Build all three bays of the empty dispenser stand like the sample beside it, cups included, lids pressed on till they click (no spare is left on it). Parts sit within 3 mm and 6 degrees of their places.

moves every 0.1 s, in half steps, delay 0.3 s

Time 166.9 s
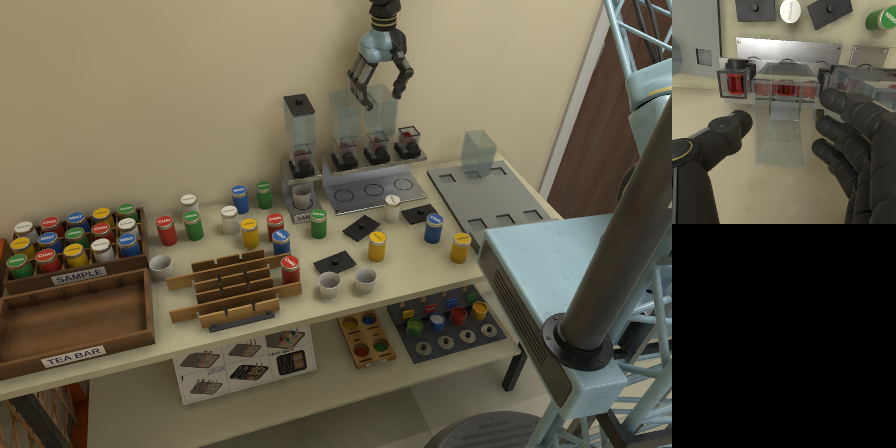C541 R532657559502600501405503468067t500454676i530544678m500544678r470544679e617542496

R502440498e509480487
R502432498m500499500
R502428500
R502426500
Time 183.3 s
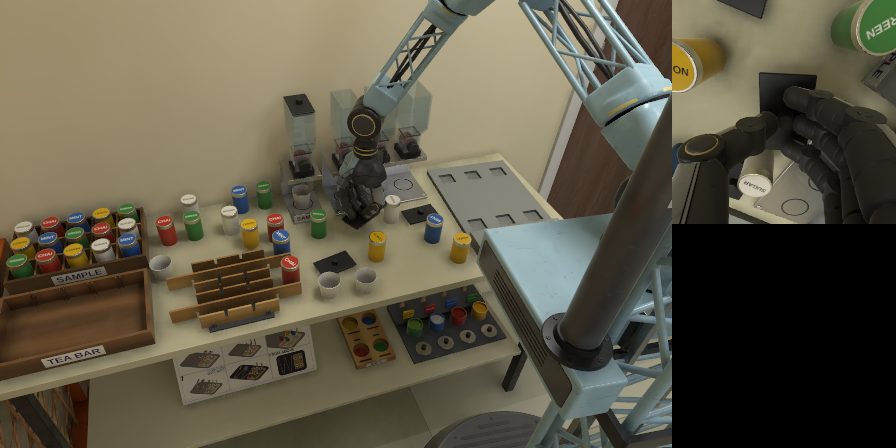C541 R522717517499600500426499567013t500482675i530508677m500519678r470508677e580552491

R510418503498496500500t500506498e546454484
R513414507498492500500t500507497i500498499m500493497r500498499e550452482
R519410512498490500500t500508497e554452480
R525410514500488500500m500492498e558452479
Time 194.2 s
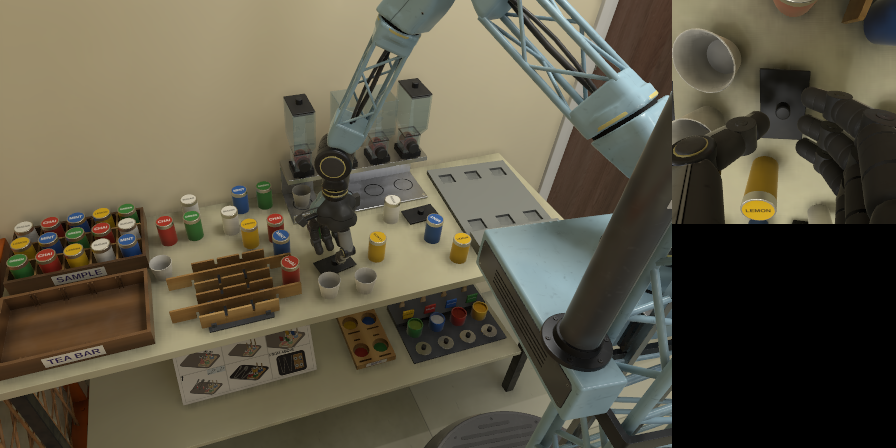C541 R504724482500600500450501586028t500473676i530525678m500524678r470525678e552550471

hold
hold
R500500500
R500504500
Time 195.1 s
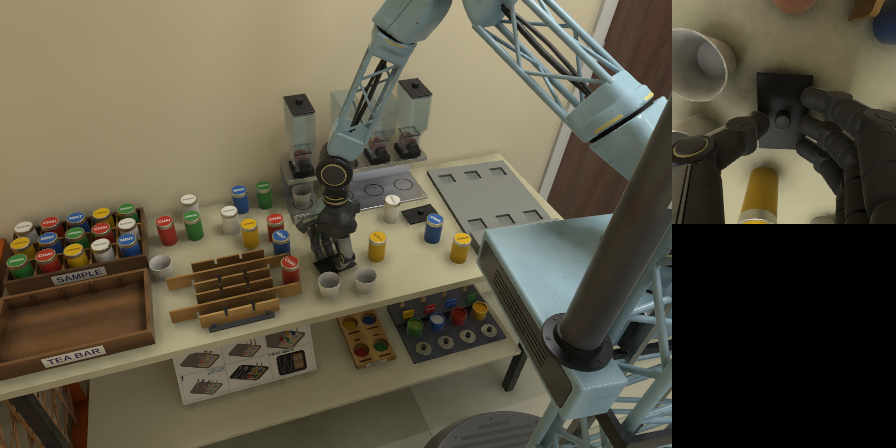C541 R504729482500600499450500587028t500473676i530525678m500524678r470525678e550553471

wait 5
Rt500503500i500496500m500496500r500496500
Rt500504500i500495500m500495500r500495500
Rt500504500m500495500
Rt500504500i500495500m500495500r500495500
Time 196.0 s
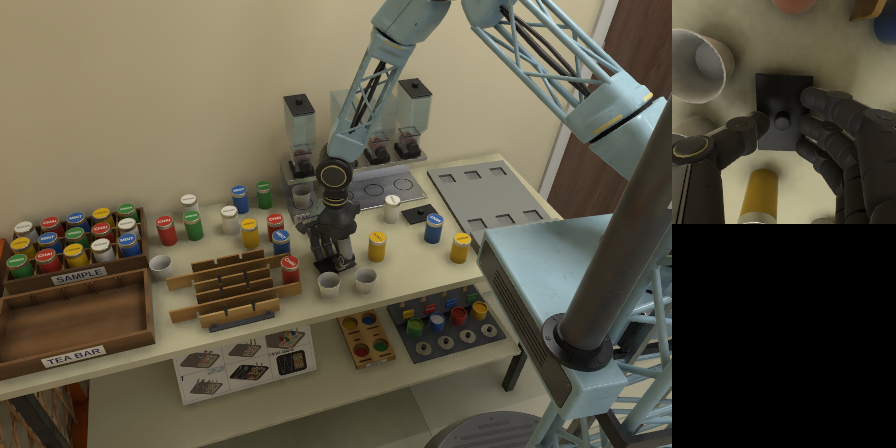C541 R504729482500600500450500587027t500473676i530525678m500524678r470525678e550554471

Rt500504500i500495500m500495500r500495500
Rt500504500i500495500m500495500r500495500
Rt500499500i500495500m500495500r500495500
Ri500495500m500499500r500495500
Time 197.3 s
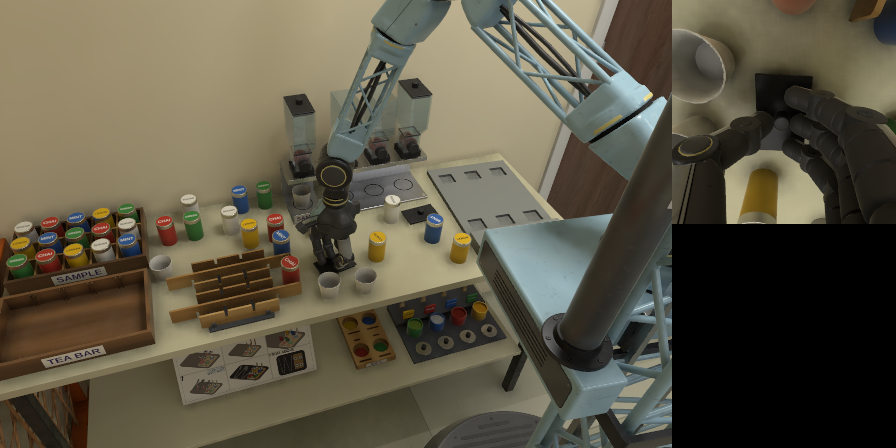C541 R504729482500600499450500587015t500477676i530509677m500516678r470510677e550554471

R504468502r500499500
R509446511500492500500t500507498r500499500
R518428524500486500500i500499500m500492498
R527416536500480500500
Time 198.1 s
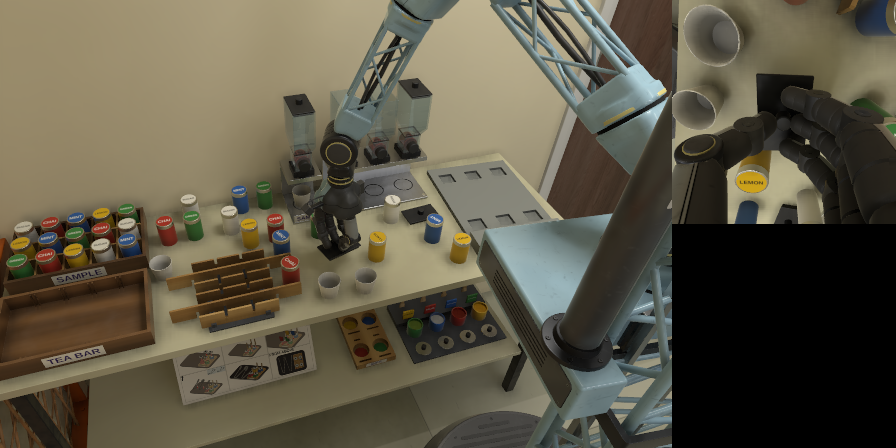C541 R507714486499600500442500582013t500481675i530506677m500517679r470506676e561543472

R543402558500464502500e609458517
R545400560500466500500t500507498i500499500m500490497r500499500
R545400560498464500500
R543400560498464500500
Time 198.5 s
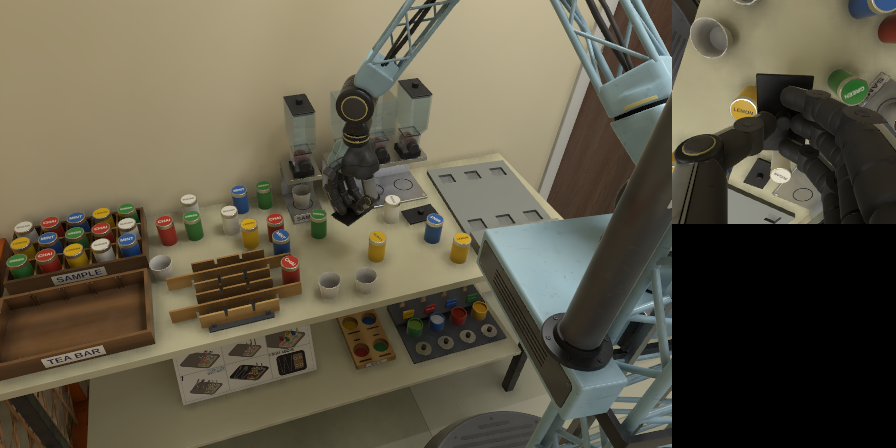C541 R515694497499600500424499565012t500481675i530505677m500517679r470505676e582531476

R543400560498464502500
R543402560500464502500
R543402560500464500500t500508497i500499500m500489496r500499500e577480492
R538404568500462500500
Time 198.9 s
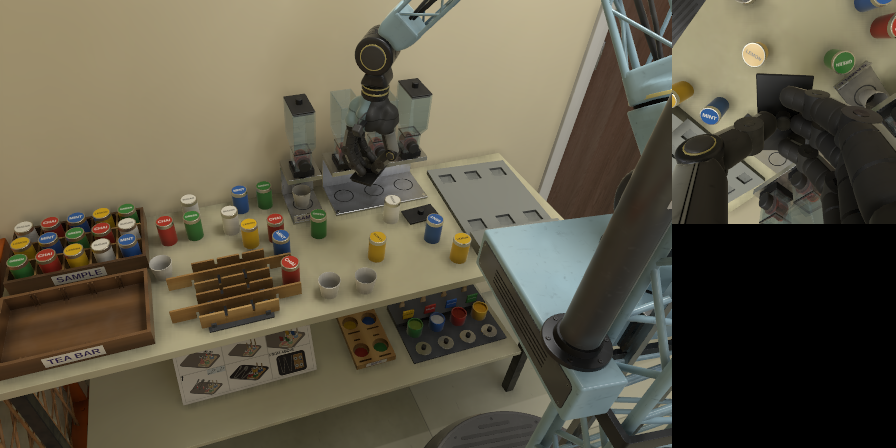C541 R525673510498600500410498543012t500481676i530505676m500516679r470505676e602523476

R534410577498460502500
R524424592498458502500
R513442605500456502500
R496466612500456500500
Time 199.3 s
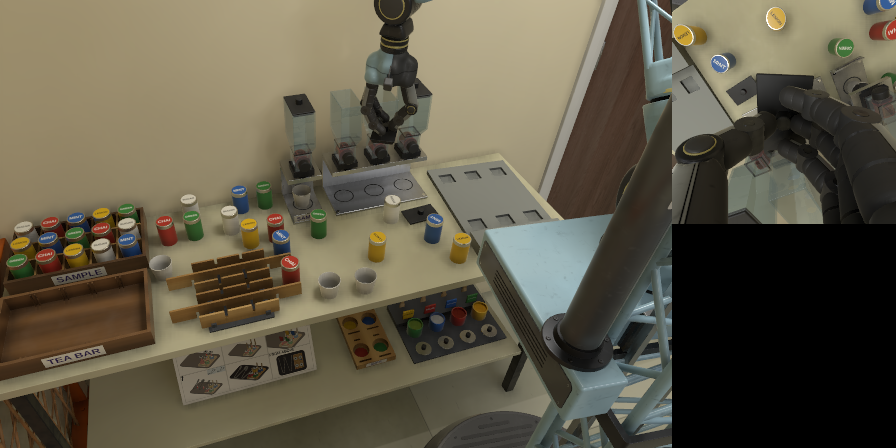C541 R534652523497600500402497517012t500481676i530504676m500516679r470504676e619518474

R485488611502460500500
R478504594502468502500e487566561
R480510569502478502500e488554547
R487508539502488500500
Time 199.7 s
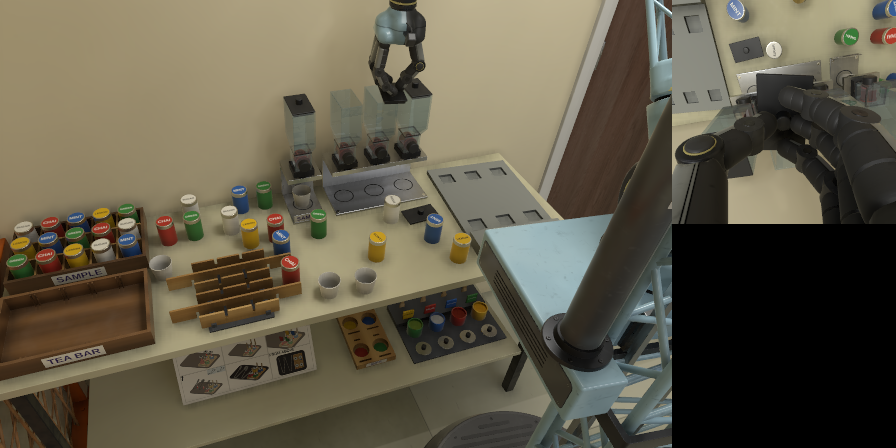C541 R537639544496600498401496486012t500481676i530504676m500516679r470504676e625524481

R493504515
R498502502502498500500
hold
hold
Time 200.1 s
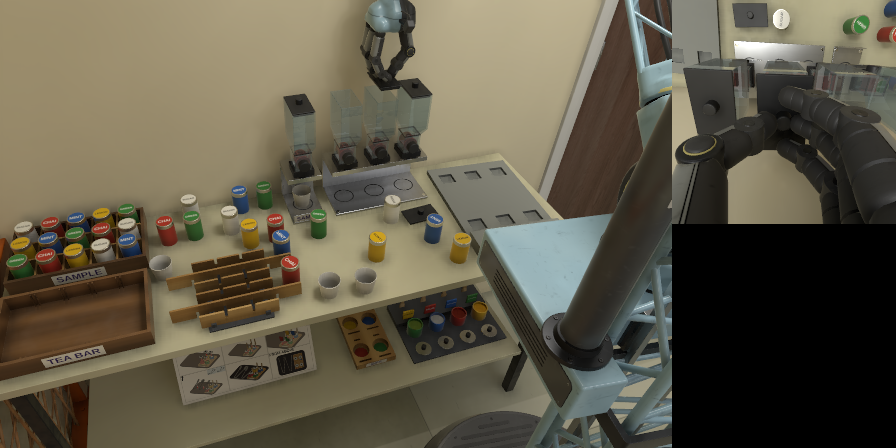C541 R534640559495600498405495469012t500481676i530504676m500516679r470504676e623535491

R498502500
R498506500
R500510502
R500512502
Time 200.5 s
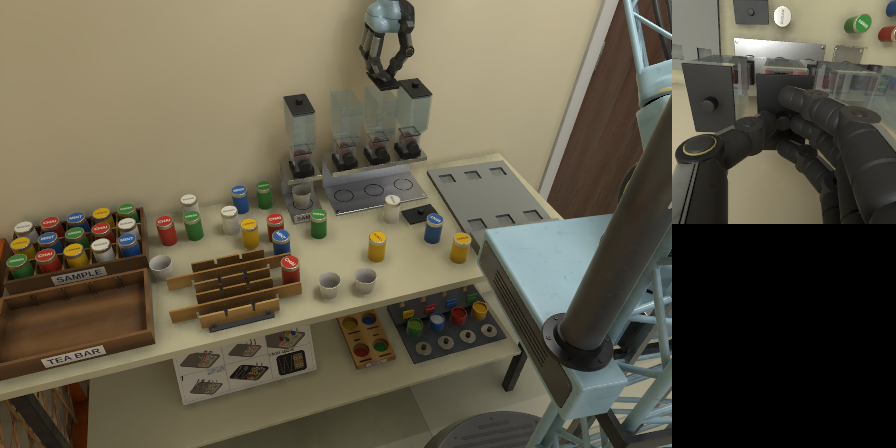C541 R533640559495600498406495468012t500481676i530504676m500516679r470504676e623535491

R498512500502502500500
R498510498
R498510498m500488496
R498512500
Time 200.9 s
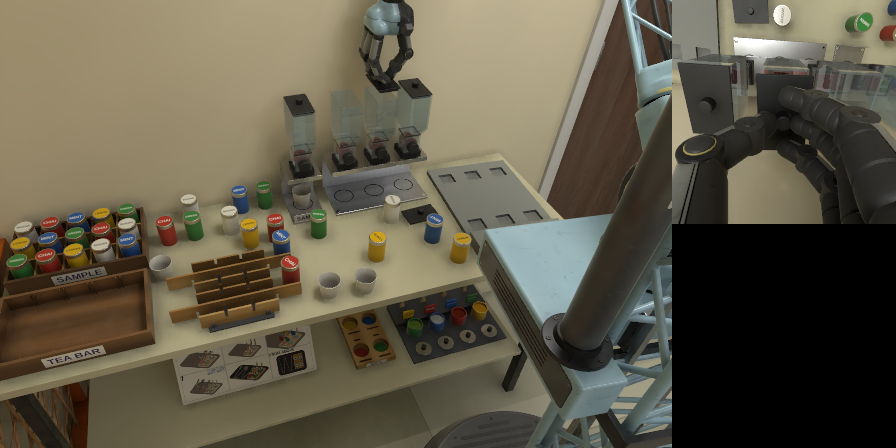C541 R533642559495600498405495468012t500481676i530504676m500516679r470504676e622536492

R498512502
R500510500
R500510500
R500512500
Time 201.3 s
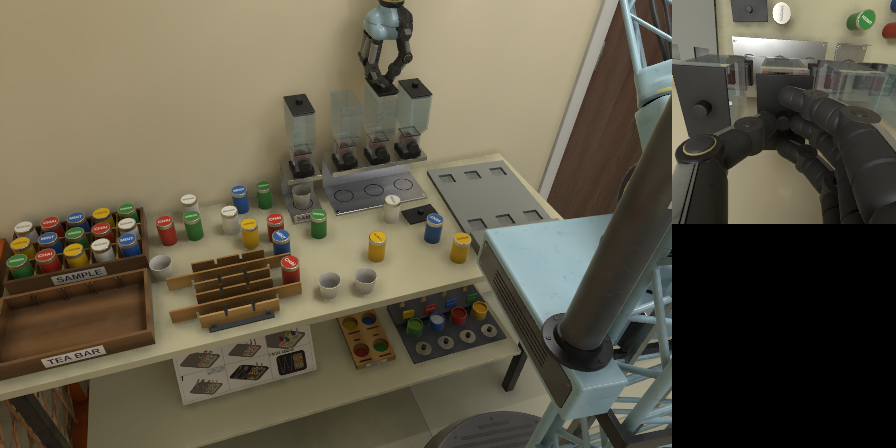C541 R533645559495600499405495468012t500481676i530504676m500516679r470504676e622536492

R500512500
R502510500
R502510500
R500508500
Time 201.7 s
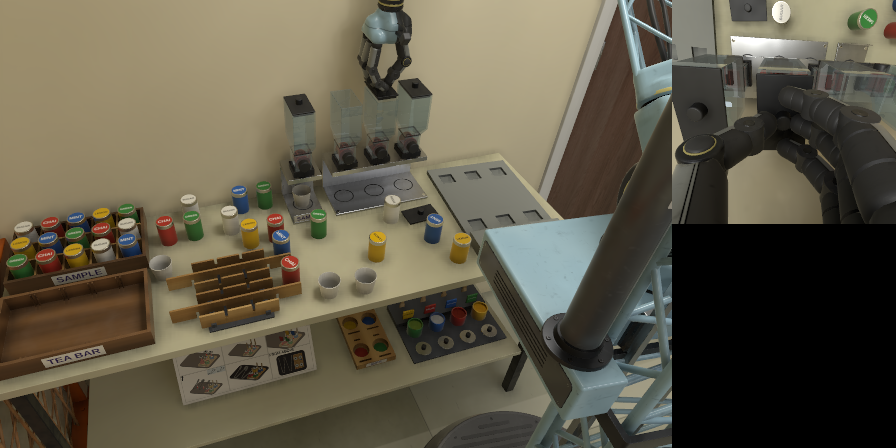C541 R532647559495600499405495468012t500481676i530504676m500516679r470504676e621537493

hold
hold
hold
hold
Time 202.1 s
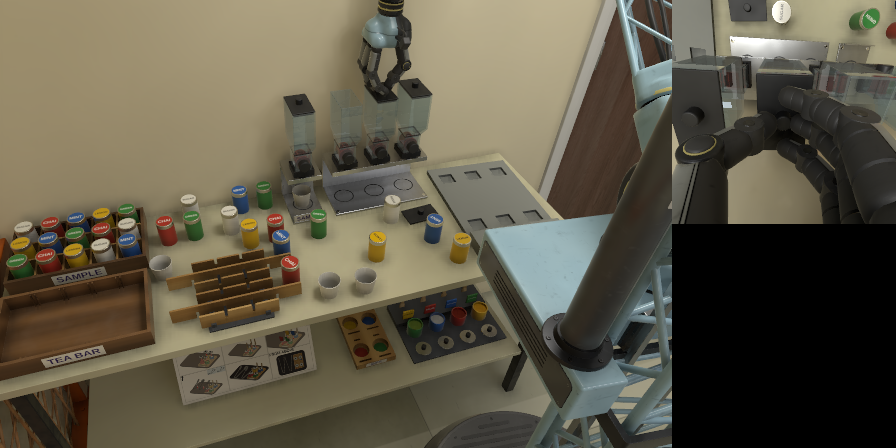C541 R532649559495600499405495468012t500481675i530504676m500516679r470504676e621538493

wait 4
R500504500
R500508500t500507498m500487495
R500512500
R500516500500500498500
R502520500m500489496
R500500502500500500500
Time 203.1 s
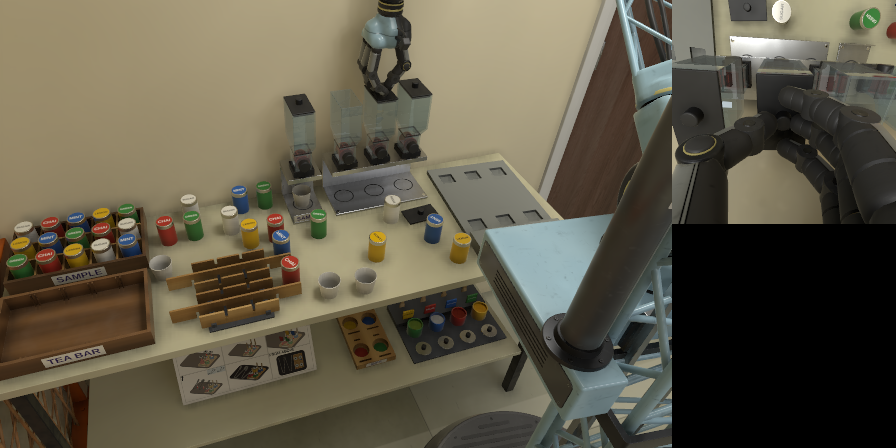C541 R532649559496600500405496468012t500481675i530504676m500516679r470504676e621538493

Rt500509497m500491498
hold
hold
hold
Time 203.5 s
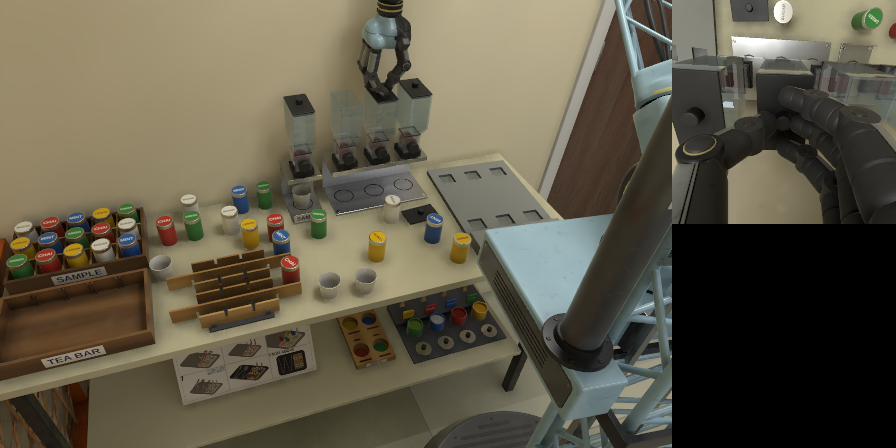C541 R532649560496600500405497469012t500481676i530504676m500516679r470504676e620538493

hold
Rt500506498m500492498
Rt500502499m500497499
Rt500499500m500501500
Ri500501500r500501500
Rt500499500i500502500m500501500r500502500
R500502500t500499500m500501500
Rt500497500i500504500m500503500r500504500
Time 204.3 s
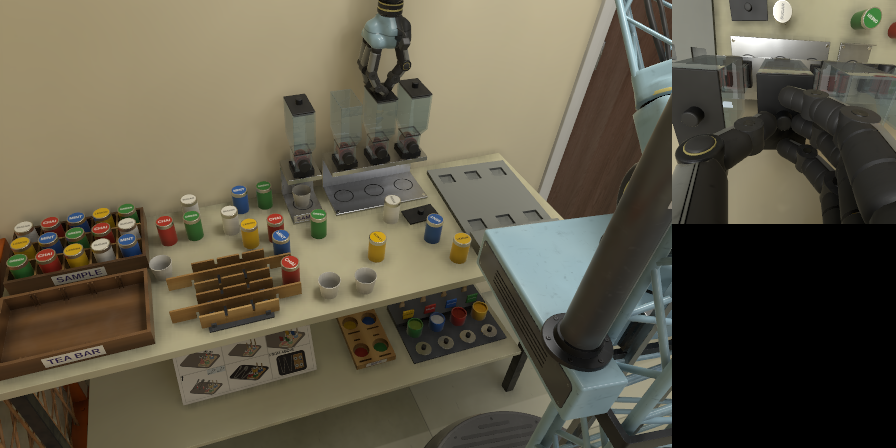C541 R533649559496600500405496469014t500480676i530504676m500518679r470504676e621538493

Rt500492500i500510501m500507499r500510501
Rt500487500i500517501m500510499r500517501
Rt500483500i500518501m500511498r500518501
Rt500484500i500514501m500508499r500514501
Rt500487500m500503500
R500496500t500496501
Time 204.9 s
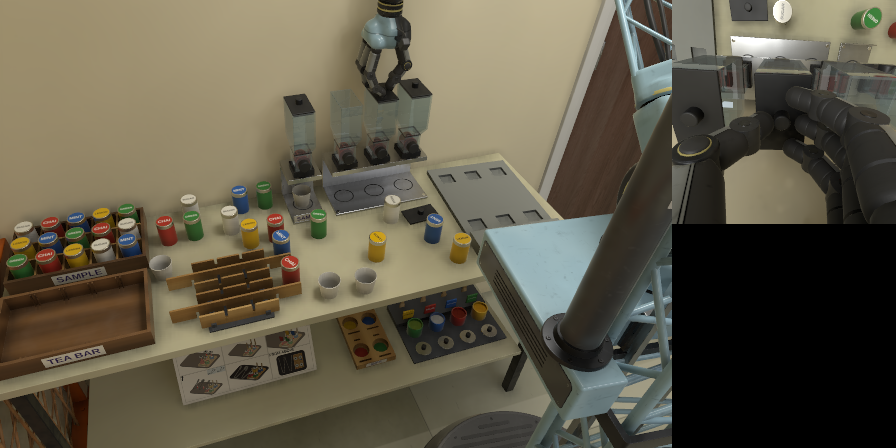C541 R532650559496600500405496469024t500475675i530513677m500523678r470513677e620538493

R500476498t500503500m500497500
R503454492500502500500t500508500i500499500m500496500r500499500
R511448463500514500500t500511500i500498500m500495500r500498500
R524458432498528500500t500501500i500499500m500499500r500499500
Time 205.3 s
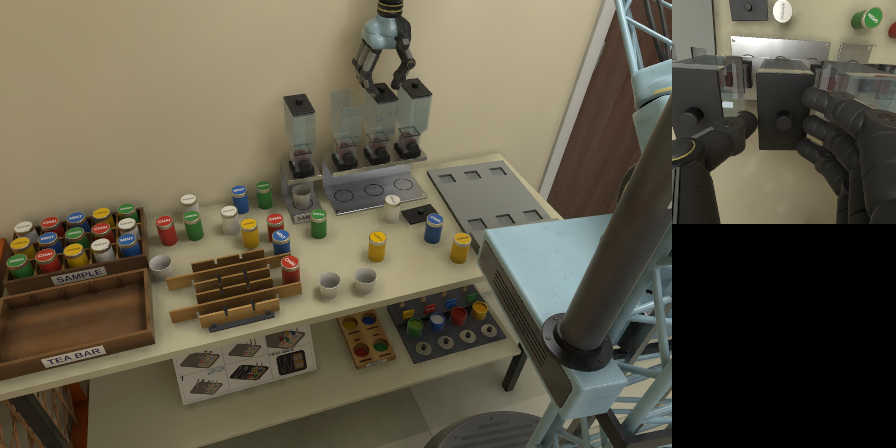C541 R532650560496600500405496468047t500460675i530526678m500530678r470526678e620538493

R536484405498540498500t500503499i500496499m500498499r500496499
R545514395498548498500t500501500i500499500m500499500r500499500e520432435
R550552406498552498500t500504500e514452449
R556580427496554498500
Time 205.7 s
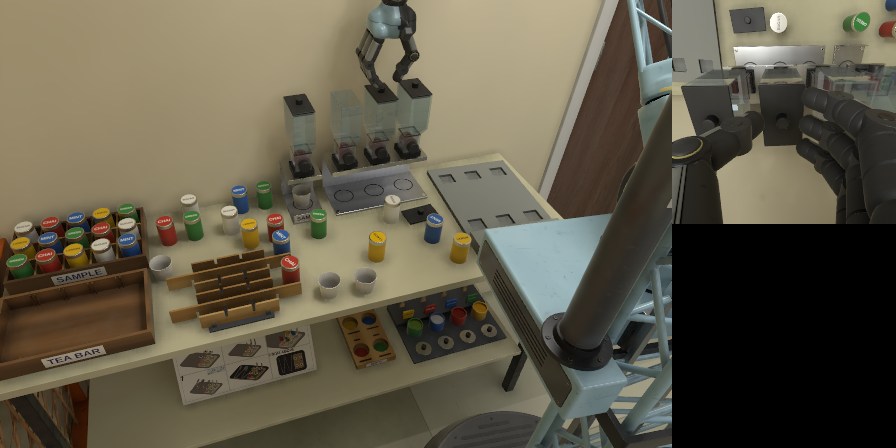C541 R535640552496600500402496478034t500468676i530525678m500526678r470525678e623529486

R557602449496554498500t500504500
R553608464498552500500t500501500i500499500m500499500r500499500
R553612470498548500500t500505499i500497500m500497500r500497500
R552614476498548500500t500502500i500501500m500500501r500500501
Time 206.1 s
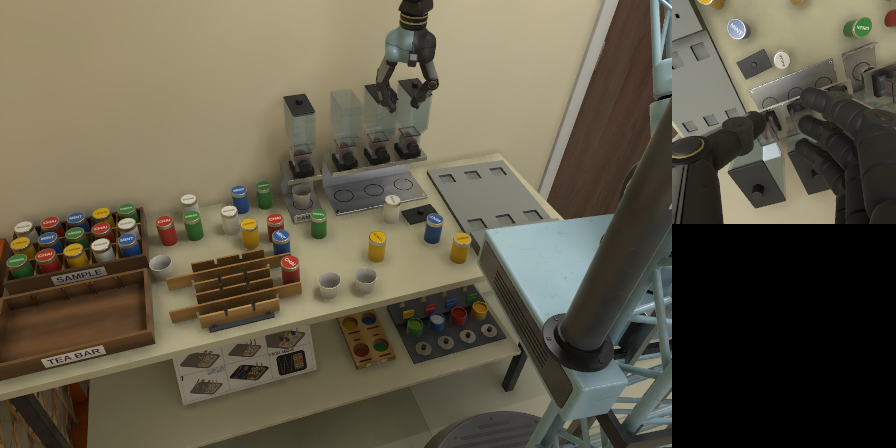C541 R545650533498600500401497515031t500470676i530524678m500525678r470524678e625518475

R548616482500548498500t500502500i500499500m500499500r500499500
R543618490500550498500t500500501i500502500m500501500r500502500
R534620499500550498500e454552546
R527622510500550498500e447564552
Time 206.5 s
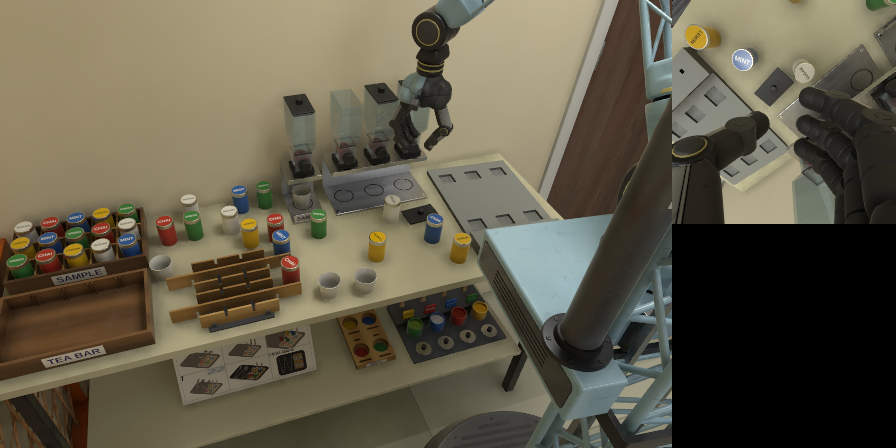C541 R556673526498600499414499551027t500473675i530523678m500523678r470523678e621521477

R514616523502550498500e441572551
R501606534502546498500e442574547
R495580534502534498500
R494554528502522500500
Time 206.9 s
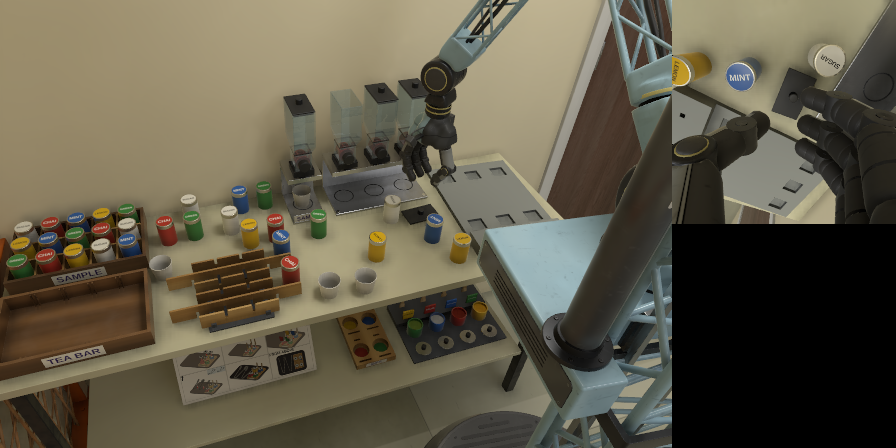C541 R564699526499600499438500579027t500473676i530524678m500524678r470524678e612532487

R495524516502512500500
R497506506502504500500
hold
hold
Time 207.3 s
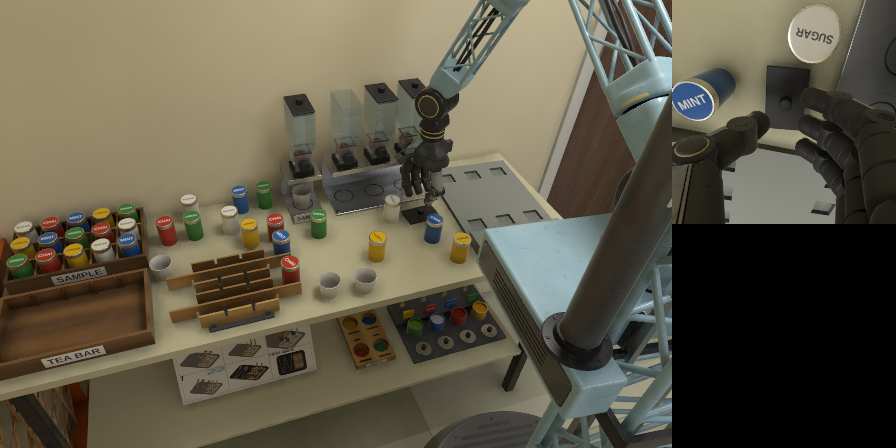C541 R564717532500600499461501592027t500473676i530525678m500524678r470525678e603545495

R502512500
R502526498
R502534498
R500532498502500500500
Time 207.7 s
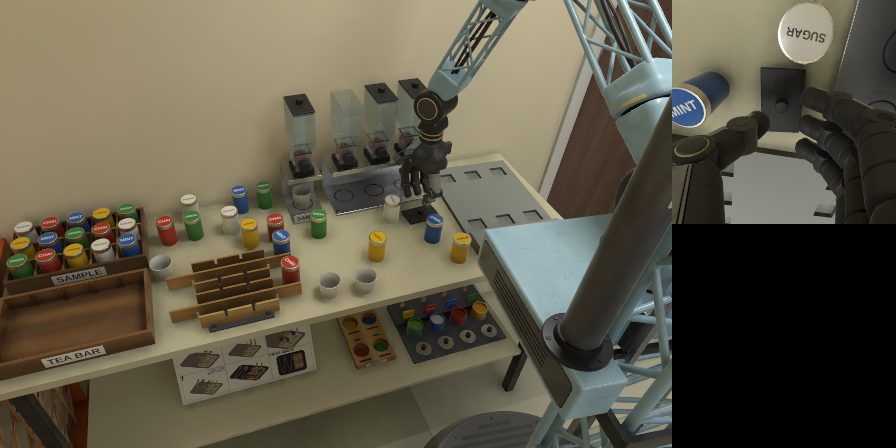C541 R564718533500600500463500593027t500473676i530525678m500524678r470525678e602546496

R502530500
R502526500
R500514500
hold
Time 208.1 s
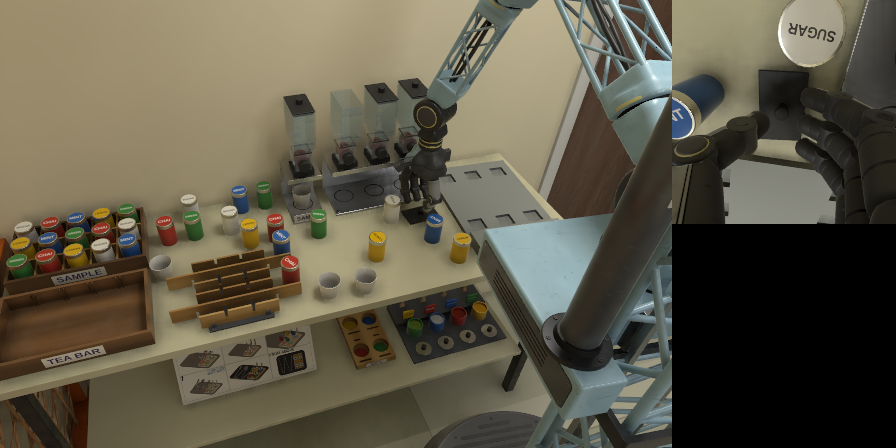C541 R564724533500600500463500593027t500473676i530525678m500524678r470525678e600550498

hold
hold
hold
R500504500
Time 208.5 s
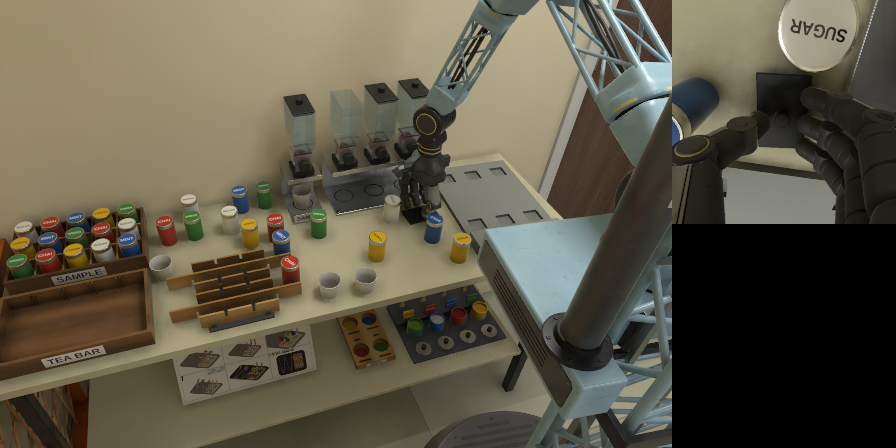C541 R564728532500600500463500593027t500473676i530525678m500524678r470525678e598552499

R500508500
R500510500
R500508500
R502508500
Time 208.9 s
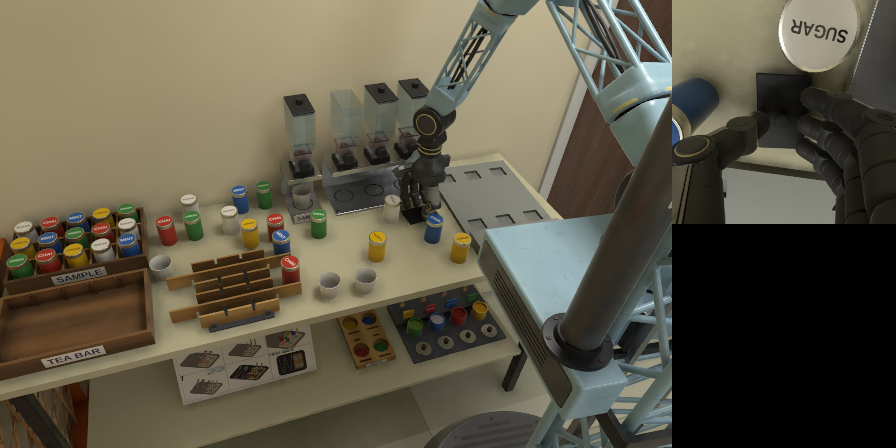C541 R564728532500600500463500593027t500473676i530525678m500524678r470525678e598553499

R500500500
hold
R500500500
hold
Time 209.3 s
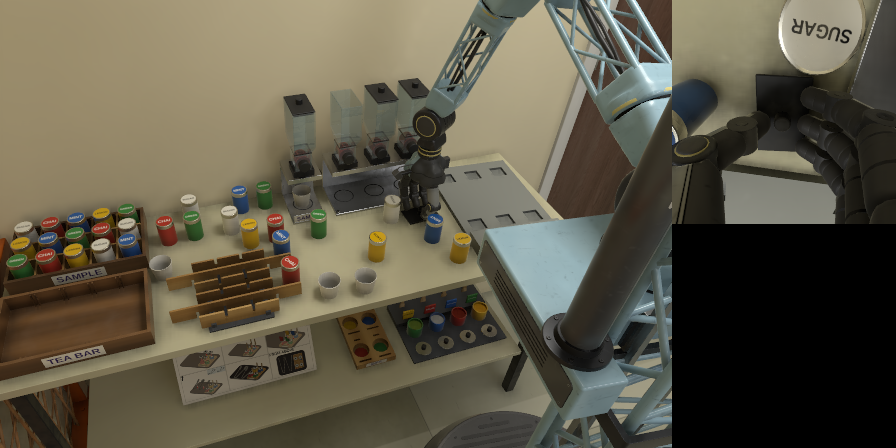C541 R564729532500600500463500593027t500474676i530525678m500524678r470525678e597554499

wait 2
Rt500503500i500498500m500497500r500498500
Rt500505500i500496500m500495500r500496500
Rt500505500i500496500r500496500
Rt500505500i500496500m500495500r500496500
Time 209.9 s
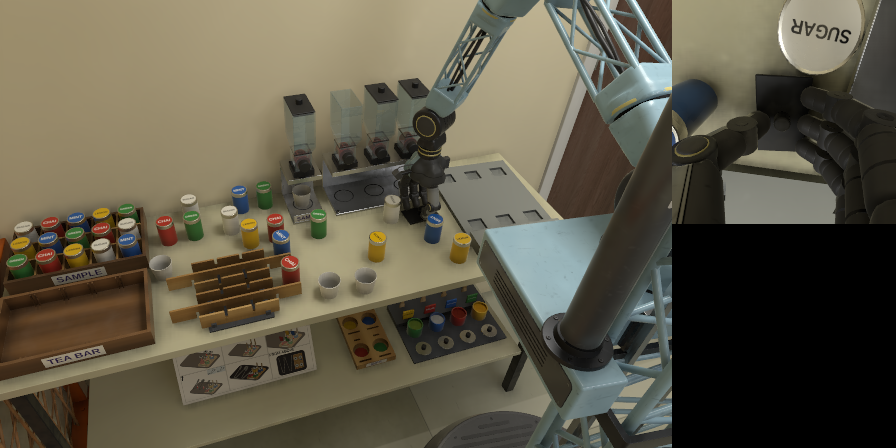C541 R564729532500600500463500593027t500474676i530525678m500524678r470525678e597554499

Rt500505500i500496500m500495500r500496500
Rt500505500i500496500m500495500r500496500
Rt500505500i500496500m500495500r500496500
Rt500500499i500496500m500500499r500496500
